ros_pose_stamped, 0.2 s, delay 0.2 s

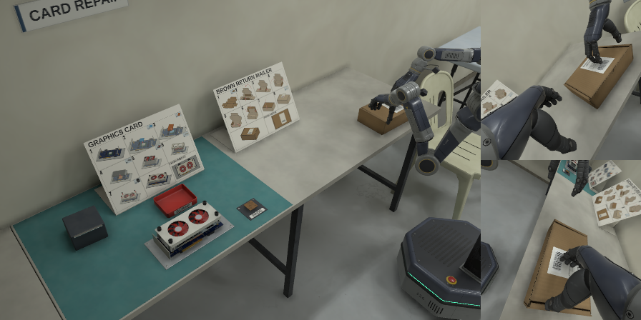R 518 6 904, -10 -12 -99, 23 96 -14, 84, tips 15 -3 125, 21 96 126, 4 97 125, -12 97 122, -28 97 106. L 447 275 963, 12 -4 -99, -93 36 -12, 84, tips 14 3 124, 21 -97 125, 4 -96 125, -13 -97 122, -27 -98 106. Base. Camera -463 1709 1988, 63 -45 -63, -59 -81 0
right_pose: {position: {x: 0.5183, y: 0.0058, z: 0.9036}, orientation: {x: -0.117, y: -0.990, z: 0.064, w: 0.043}}
right_gripper: {position: 0.0838}
right_thumb: {thumb_x: 0.0149, thumb_y: -0.0026, thumb_z: 0.1246}
right_index: {index_x: 0.0208, index_y: 0.0958, index_z: 0.1259}
right_middle: {middle_x: 0.0038, middle_y: 0.0966, middle_z: 0.1255}
right_ring: {ring_x: -0.0125, ring_y: 0.0967, ring_z: 0.1218}
right_little: {little_x: -0.0279, little_y: 0.0972, little_z: 0.1056}
left_pose: {position: {x: 0.4467, y: 0.2749, z: 0.9627}, orientation: {x: -0.565, y: 0.823, z: -0.051, w: 0.036}}
left_gripper: {position: 0.0844}
left_thumb: {thumb_x: 0.0145, thumb_y: 0.0031, thumb_z: 0.1239}
left_index: {index_x: 0.0214, index_y: -0.0966, index_z: 0.1252}
left_middle: {middle_x: 0.0039, middle_y: -0.0960, middle_z: 0.1251}
left_ring: {ring_x: -0.0127, ring_y: -0.0972, ring_z: 0.1216}
left_little: {little_x: -0.0275, little_y: -0.0977, little_z: 0.1058}
base: {forward: 0.0000, left: 0.0000, turn_left: 0.000}

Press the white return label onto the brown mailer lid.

right_pose: {position: {x: 0.4987, y: 0.0055, z: 0.8963}, orientation: {x: -0.117, y: -0.990, z: 0.065, w: 0.044}}
right_thumb: {thumb_x: 0.0150, thumb_y: -0.0017, thumb_z: 0.1247}
right_index: {index_x: 0.0209, index_y: 0.0961, index_z: 0.1252}
right_middle: {middle_x: 0.0041, middle_y: 0.0962, middle_z: 0.1260}
right_ring: {ring_x: -0.0125, ring_y: 0.0966, ring_z: 0.1218}
left_pose: {position: {x: 0.4426, y: 0.2959, z: 0.9674}, orientation: {x: -0.551, y: 0.833, z: -0.044, w: 0.027}}
left_gripper: {position: 0.0841}
left_thumb: {thumb_x: 0.0145, thumb_y: 0.0030, thumb_z: 0.1239}
left_index: {index_x: 0.0214, index_y: -0.0968, index_z: 0.1251}
left_middle: {middle_x: 0.0040, middle_y: -0.0961, middle_z: 0.1248}
left_little: {little_x: -0.0274, little_y: -0.0978, little_z: 0.1062}
base: {forward: 0.0001, left: 0.0000, turn_left: 0.000}
